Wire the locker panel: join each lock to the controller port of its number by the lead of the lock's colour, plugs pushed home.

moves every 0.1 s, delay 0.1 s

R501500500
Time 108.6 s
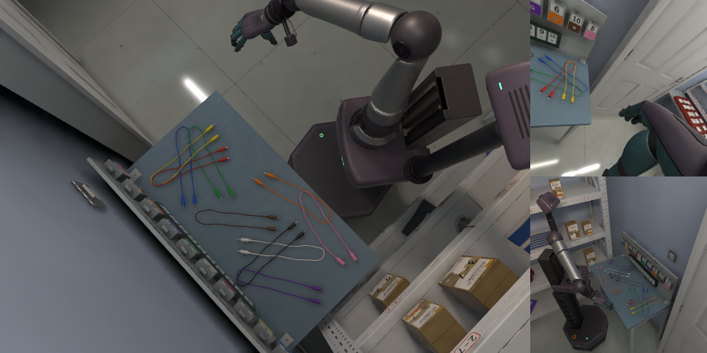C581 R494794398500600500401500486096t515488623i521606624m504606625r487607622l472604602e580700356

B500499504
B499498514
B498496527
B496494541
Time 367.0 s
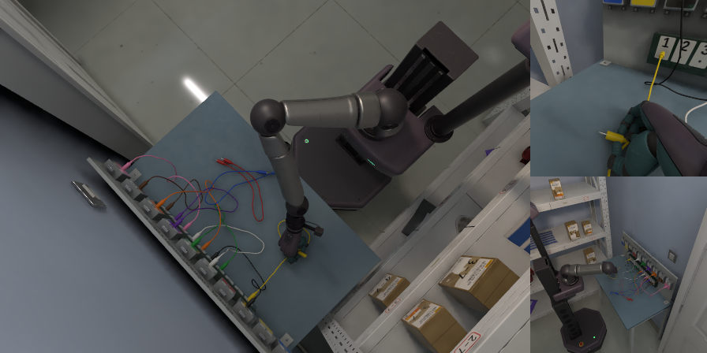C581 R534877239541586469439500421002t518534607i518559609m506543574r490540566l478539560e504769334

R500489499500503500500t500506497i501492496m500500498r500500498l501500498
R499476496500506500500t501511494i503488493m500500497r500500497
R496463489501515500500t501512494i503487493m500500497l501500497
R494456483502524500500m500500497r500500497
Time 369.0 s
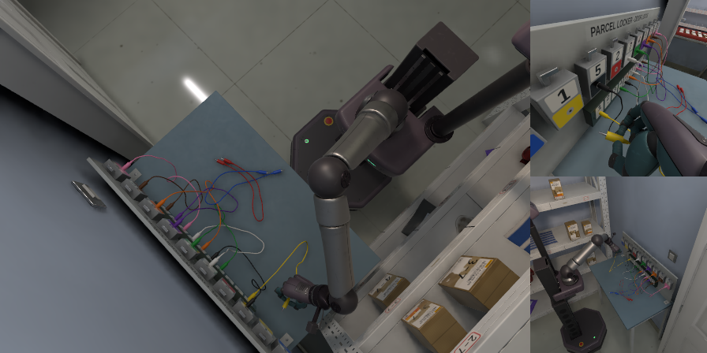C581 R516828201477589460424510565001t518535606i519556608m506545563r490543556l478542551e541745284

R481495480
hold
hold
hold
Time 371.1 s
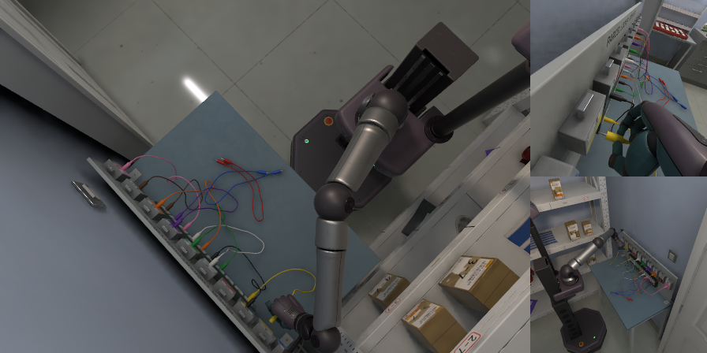C581 R509826194480594472438510578001t518535606i519556608m506545563r490543556l478542551e545758274

R495498496
R495498496
R495498496
R496498497
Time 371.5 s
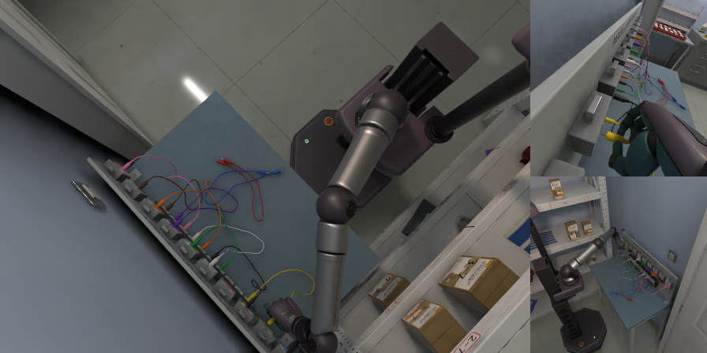C581 R508826192481594473438510578001t517535606i519556608m506545563r490543556l478542551e547761273

hold
hold
R498499500499500500500
hold
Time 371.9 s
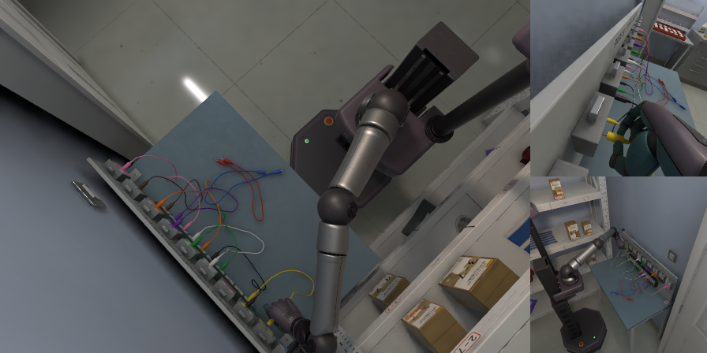C581 R507826192480594473439510578001t517535606i519557608m506545563r490543556l478542551e547762272

hold
hold
R498498500t503515492i503485491r500500501
R498498499t504523484i505478483m500499501l501499501
R496498497t505528480i506474479
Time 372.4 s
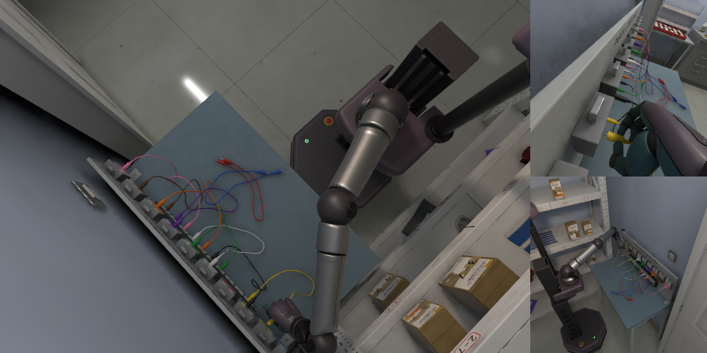C581 R507826192480594472439510578001t517535606i519556608m506545563r490543556l478542551e547762272

R496498496t505528479i506474478m501500500
R494497495m500501499r500500499l500501499
R493497494
R491497492i507473478
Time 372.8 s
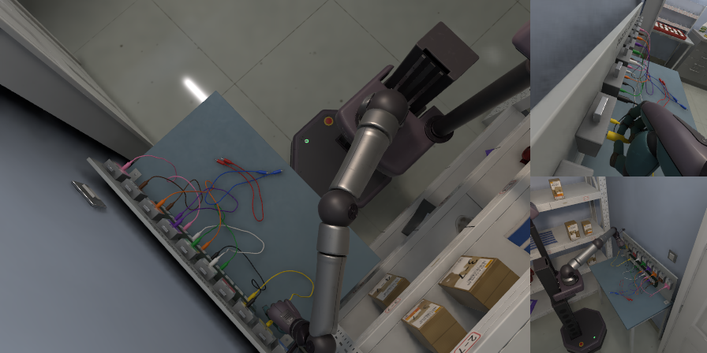C581 R507826191481594473439510578000t516537606i518557608m507545563r490543556l478542551e548764271

R491497492
R492497493
hold
hold
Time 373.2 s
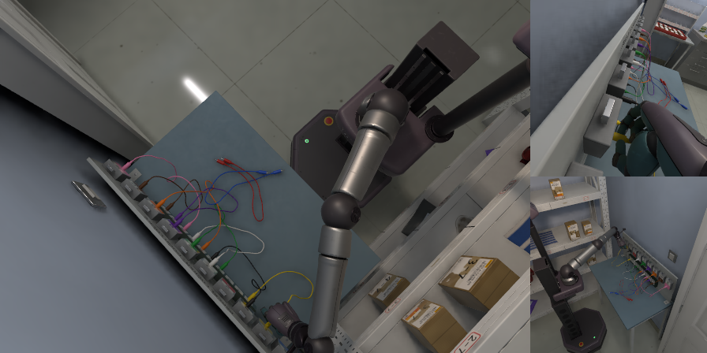C581 R506826189481594473439510578000t514538605i518559608m506545563r490543556l478542551e550767269

hold
hold
R499497502t506520486i505477484
R502498507t502507496i502491496
R504495509t500499500i500501500
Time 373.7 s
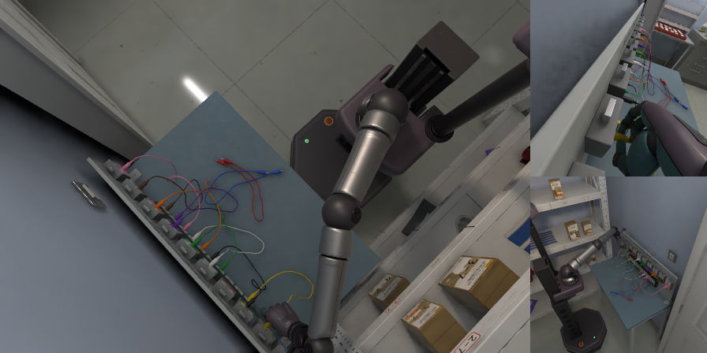C581 R505826189480594472439510578000t514538605i518558608m506545563r490543556l478542551e549766270

R507491511t500497500i499503500
R513486518500498500500t500496501i499505500
R518482528500496500500t502494500i499505499m500499505r500498504l500498503
R516484540500490501500t503495501i500503500m500498507r500499504l500499503
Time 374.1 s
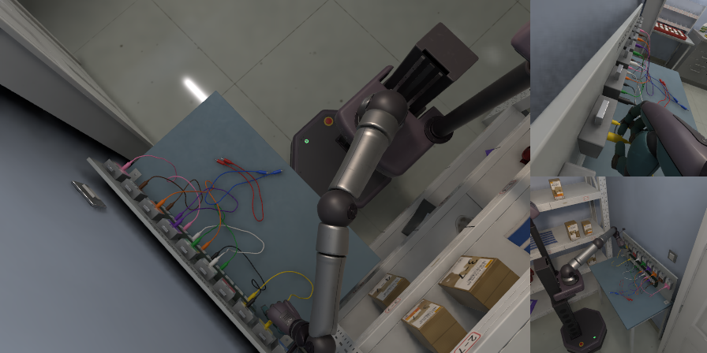C581 R508824192480594472438510578005t514534606i518562608m506545563r490543556l478542551e545757275

R511488550500484501500m500498507r500498507l501498506
R505493558499478502500i500499500m500500506l501499503
R498499566499471502500t501500500m500500505r500500504l500500502
R493505571499466503500r500500502l500500502
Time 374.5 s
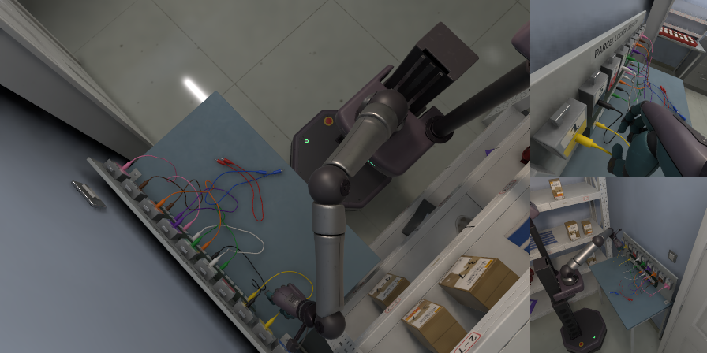C581 R511820206484593468426510566008t517530606i518564608m506543572r490541563l479540556e537739293

R489511575499462503500r500500502
R488515575499460503500
R488519575498460502500r500500502l500500501
R488522574498460502500l500500501
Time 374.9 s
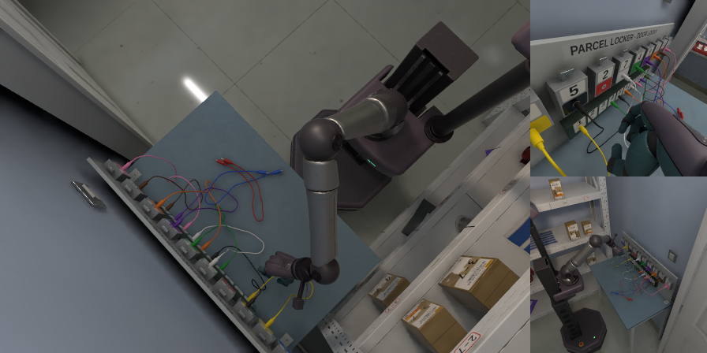C581 R507823227494592462406507532008t517530606i518564608m506543574r490541565l478540558e532725318

R488525572497460501500
R489527571497460501500e491494574
R489529570497459500500l501499501e485507578
R490530570497459500500e480519584
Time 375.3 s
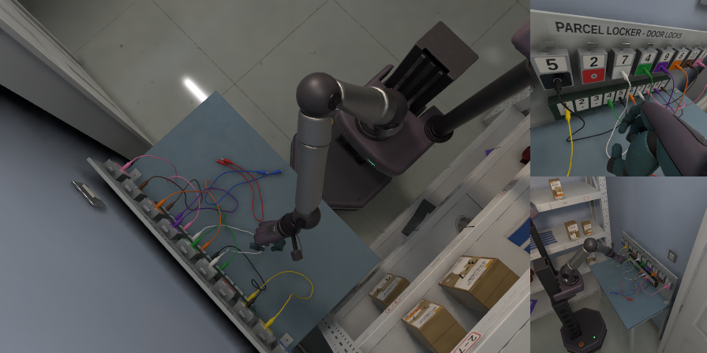C581 R503830249509591459401505490008t517530606i518564608m506543574r490541566l478540559e530722341

R489529569496459500500e481529586
R489528569496460500500e485534583
R488528569496460499500e490535574
R488528569496460499500e493535561
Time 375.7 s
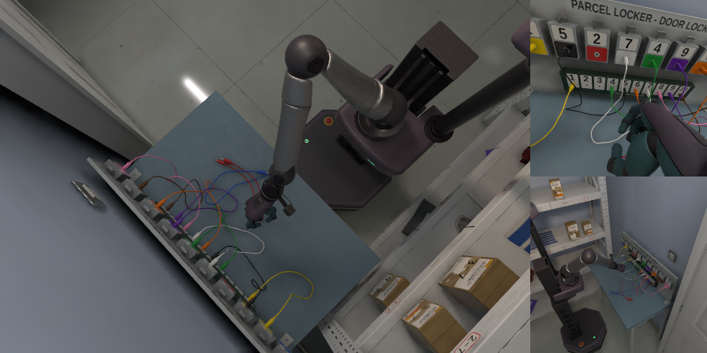C581 R500839270526590464414504449008t517530606i518564608m506543574r490541566l479539560e524731366

R487529569496459499500
R488529568496459498500
R488529568496460498500
R489531567497461497500
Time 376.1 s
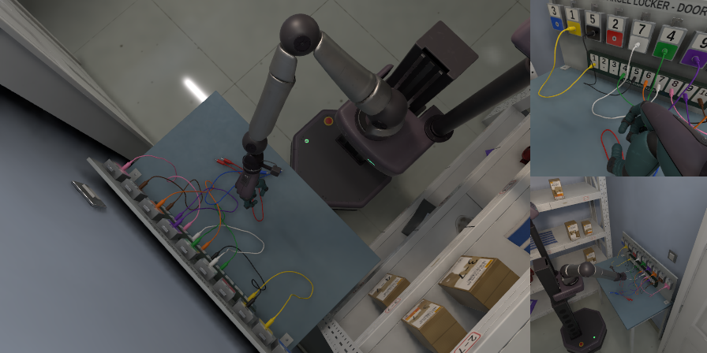C581 R496848291540588474444502417008t517530606i518564608m506543574r490541566l479539560e522741379

R490537563497463497500
R492542554498468497500
R495543538499477498500
R498537523500486499500
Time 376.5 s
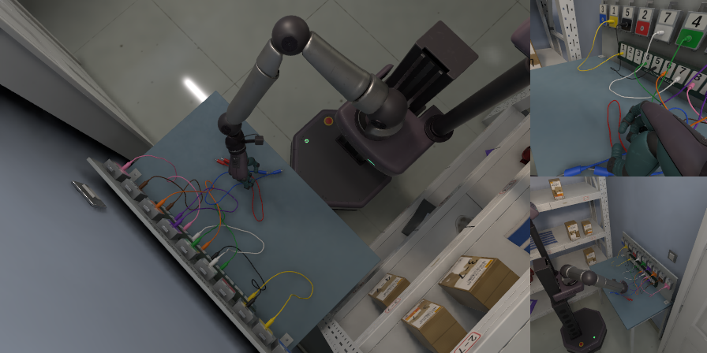C581 R492860310550586489478500402008t517530606i518564608m506543574r490541566l479539560e516755383

R500525511
R501513504
R502505501500499500500
hold
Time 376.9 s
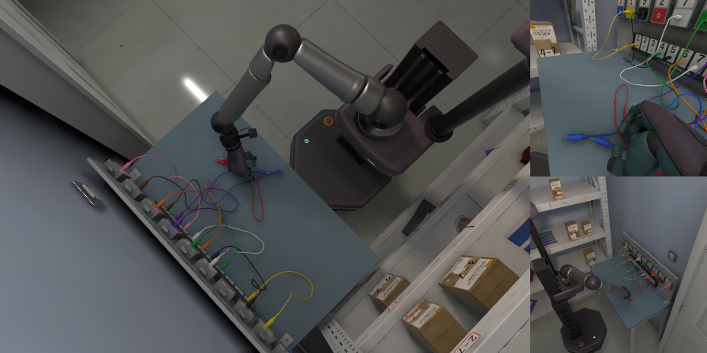C581 R492868314551586493487500401008t517530606i518564608m506543574r490541566l479539560e514761382

hold
R501499500
R503500500
R508505499
R513511498
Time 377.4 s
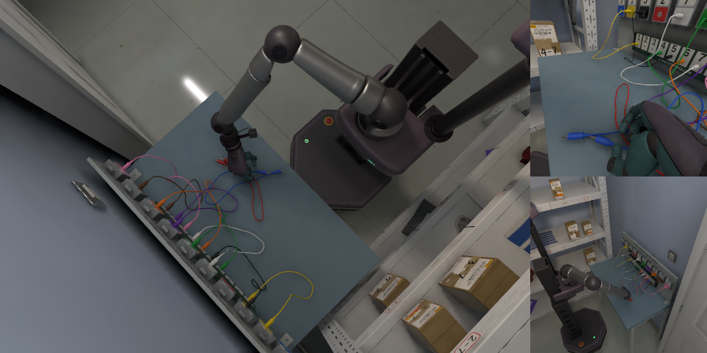C581 R492868314551586493487500401008t517530606i518564608m506543574r490541566l479539560e514761382

R515517498
R514519498
R511518499
R507515500
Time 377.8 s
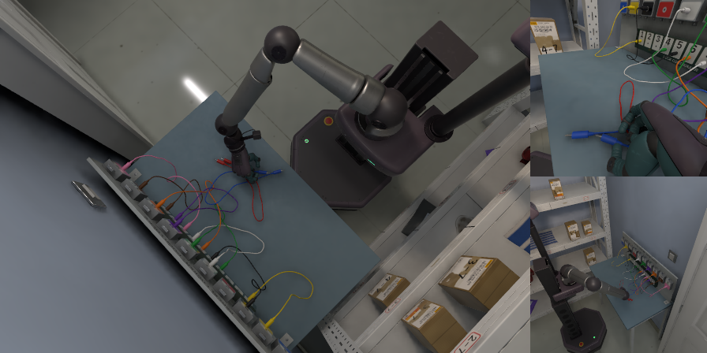C581 R496873314551586493487500401008t517530606i518564608m506543574r490541566l479539560e513764383

hold
R502505500
hold
hold
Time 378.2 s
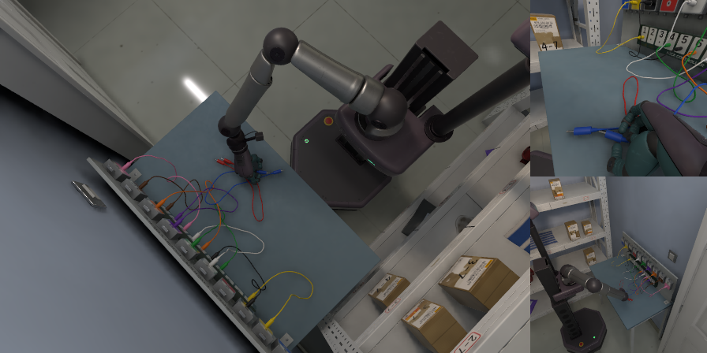C581 R497876314551586493487500401008t517530606i518564608m506543574r490541566l479539560e512766383

hold
Rr500499500
R501500500t500505500i500495500
hold
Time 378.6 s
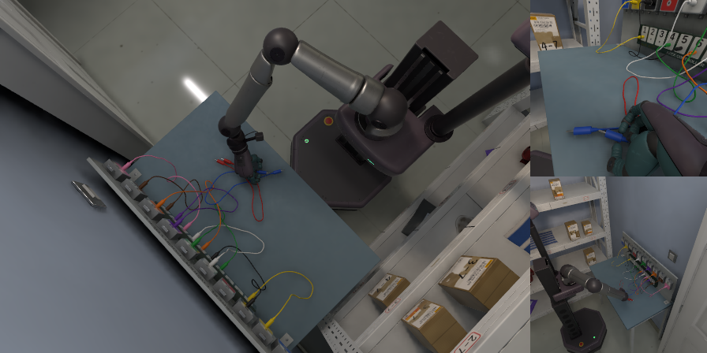C581 R497877314551586493487500401008t517531606i518564608m506543574r490540566l479539560e512766383

R501501500i500495500
Ri500495500
Rt501501498i501495497r500501499
Rt501509494i502488493m500500497r500500497l500501498
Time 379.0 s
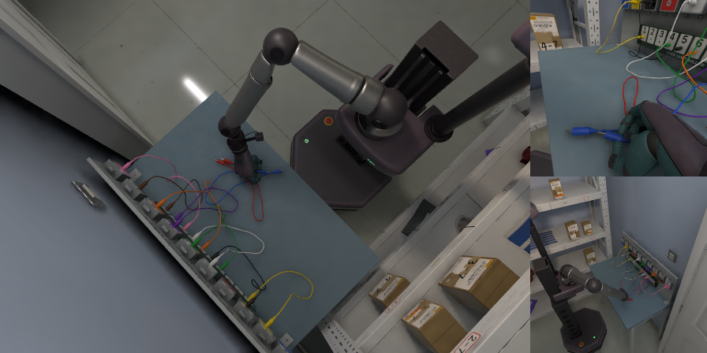C581 R497877313551586493487500401001t517535606i518559609m506543574r490540566l479539559e512766383

R501497500500501500500t502517489i504482488l500500497
R500485498500503500500t502518490m500500497r500500497
R497471494500508500500t502518490i504482489m500500497r500500497l501500498
R492456485501518501500m500500497r500500497l501501498
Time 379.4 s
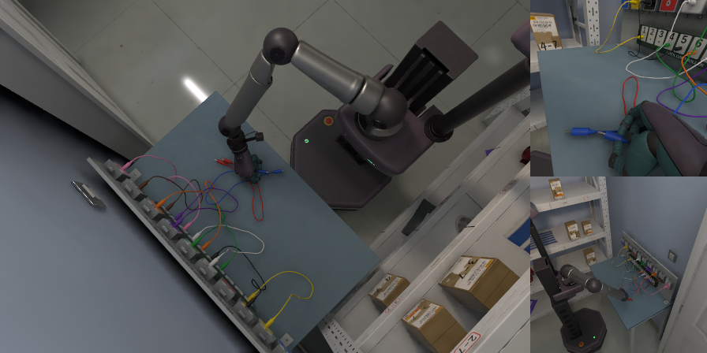C581 R497875313551586492485500401000t518535605i519557607m506543571r490540563l479539557e513764383

R487447477501528502500t502514493i503486492m500500497r500500497l501501498
R482444470501537503500t501509495i502490494m500500497r500500497l500500498
R479444465501543503500t501508496i502492495m500500497l500500498
R478445463501546503500t501509495i502490494m500500497r500501497l500500498
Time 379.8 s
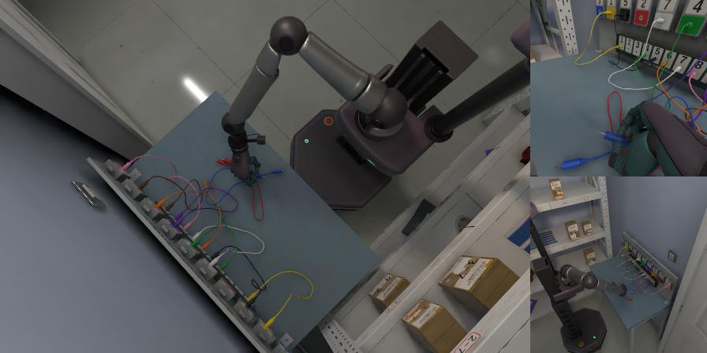C581 R492860306545587479457500410000t518535606i518557608m506543567r491540560l479540554e520749385

R479446462502547502500t501511494m500500497l500501498
R479446463502547502500t501512493i502488493m500501498
R480444464502547502500t502514493i503487492r499501499l500501499
R481439468502547502500t502515491i503485490m500501499l500501499
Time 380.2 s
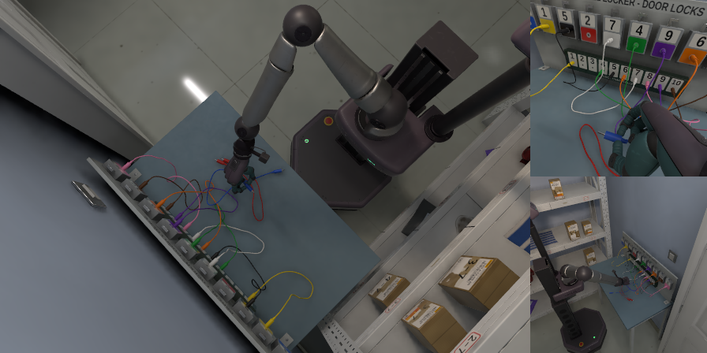C581 R484843293528588463419501441001t518535606i521557608m507544563r491541557l479541552e528734380

R483436475501545501500t502517490i501484489r499501499
R487437484499539501500t503518489i504483488r500501499
R491440493498533500500r500502499
R493444499497528500500e564451439
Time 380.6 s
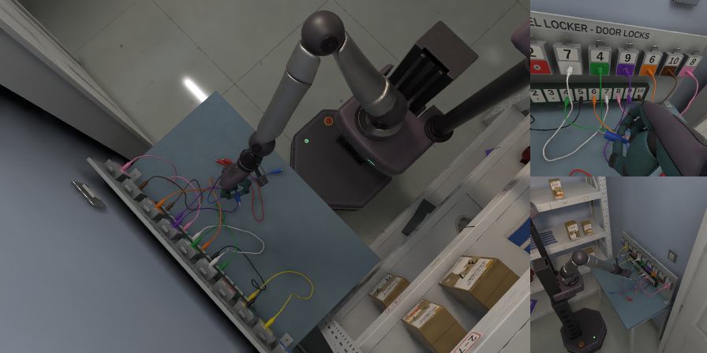C581 R478824285508589455401500483000t518535606i519557608m506545563r490542556l478541551e541714362

R495449501497524500500t502518489e563460440
R496456501497519501500e556472449
R496462501497515501500e545481463
R496467501497513501500e534488480
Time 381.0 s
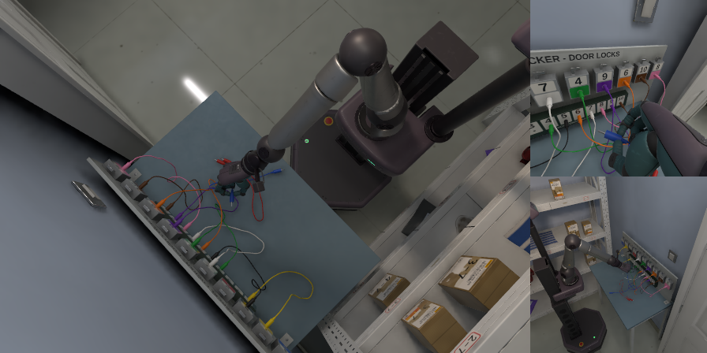C581 R476810285496588452400500508000t518535606i518557608m506545563r490543556l478541551e559703345

R497471502497512501500e524492494
R498473503498511501500
R498474503498511500500
R498471503498512500500
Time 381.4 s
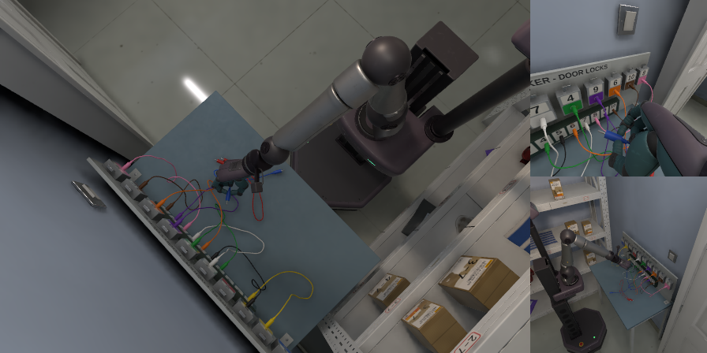C581 R474800285489587451402500521000t518535606i518557608m506545563r490543556l478541551e566701344

R496454503497520501500
R494433504496529502500
R493414505495537503500
R494405504494540503500
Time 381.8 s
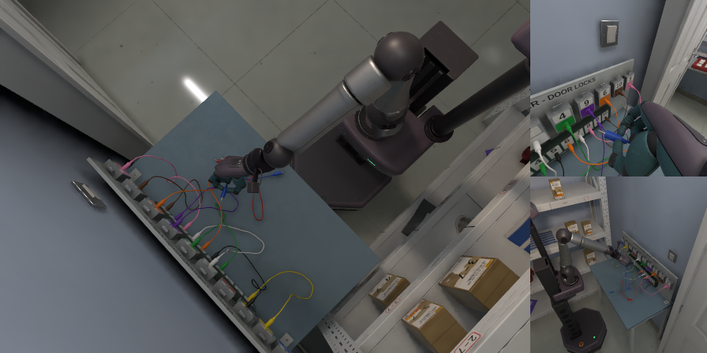C581 R472786286477585452409499542000t518535606i518557608m506545563r490543556l478541551e575699345

R495402504494541504500
R496401503495540504500
R498400502496535504500
R500399500497528504500
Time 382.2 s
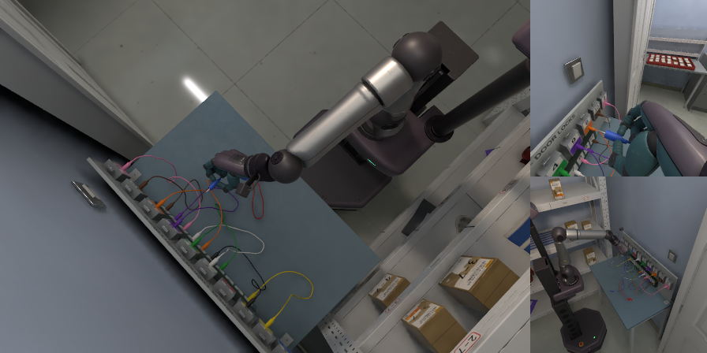C581 R469756288455581462435500576000t518535606i518557608m506545563r490543556l478541551e578699343

R508398494498519503500
R516398488
R525400481
R531405476
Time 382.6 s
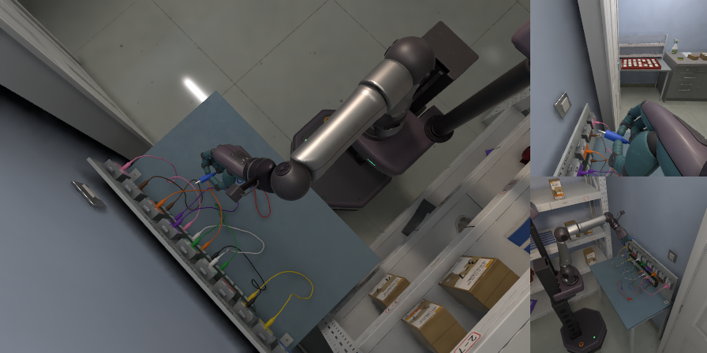C581 R471724285446579470451500587000t518535606i518557608m506545563r490543556l478541551e573700341

R535427472
R538454469
R541480463
R546495458
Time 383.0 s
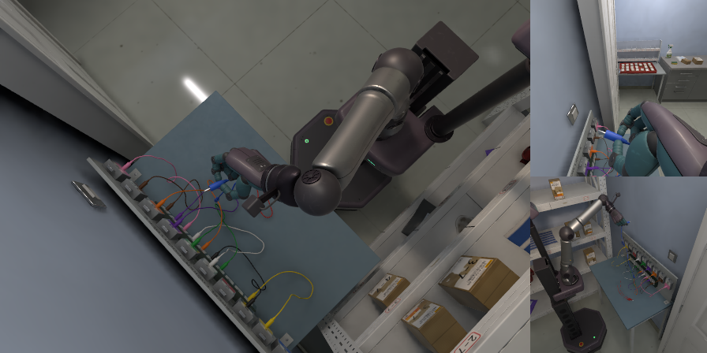C581 R482703276446579471452500588000t518535606i518557608m506545563r490543556l478541551e568701334

R554504450498500502500
R561507444497500504500
R563509445496500507500
R560510451495500510500
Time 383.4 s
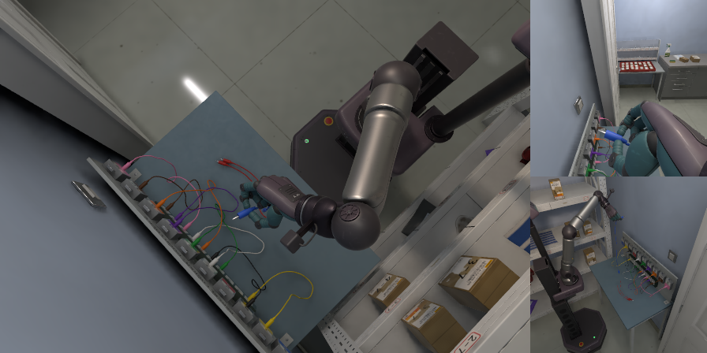C581 R498703260444577470452500588000t518535606i518557608m506545563r490543556l478541551e569702327

R554513462494500511500
R549519474493500511500
R545539484495500509500
R543561491497500507500
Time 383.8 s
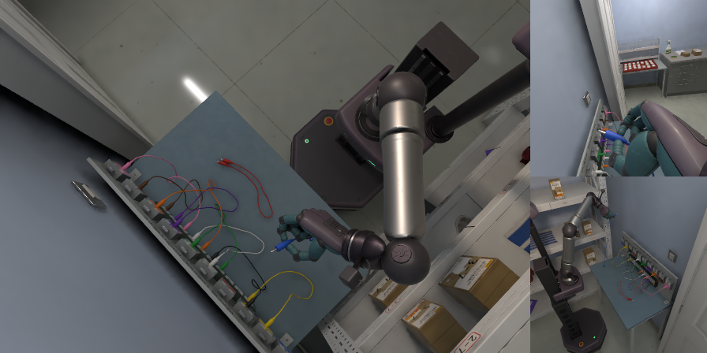C581 R514708248435568465453500588000t518535606i518557608m506545563r490543556l478541551e573702326

R541578498500502505500
R538583504503505503500
R531580515505509503500
R522575524507511503500
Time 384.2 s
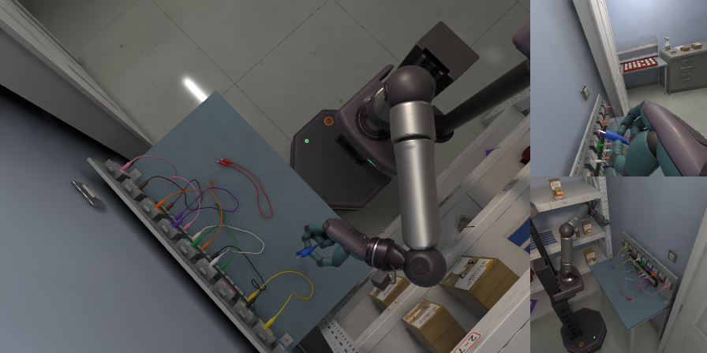C581 R527730246430564467455497589000t518535606i518557608m506545563r490543556l478541551e575701327

R513571531509512503500
R506569536510513503500
R503572538510511502500e495505486
R500576539509509500500e494505486
